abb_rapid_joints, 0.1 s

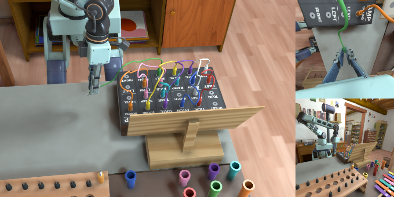R joints 50 57 91 121 -70 78 -34, 445 56 122, 12 -13 -98, 97 22 9, 11. Torso joints 264. Base. Camera 1192 105 933, -64 11 -76, 11 99 5
MoveAbsJ [50.3,56.8,90.8,120.9,-69.8,78.5,-33.7], vmax, fine, tool0;
g_MoveTo 11.2;
Set_torso [263.7];
Set_base [0.0,0.0,0.0];

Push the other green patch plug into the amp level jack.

MoveAbsJ [58.0,62.5,97.7,119.1,-62.8,73.7,-35.4], vmax, fine, tool0;
g_MoveTo 0.0;
Set_base [-0.2,-0.1,0.0];
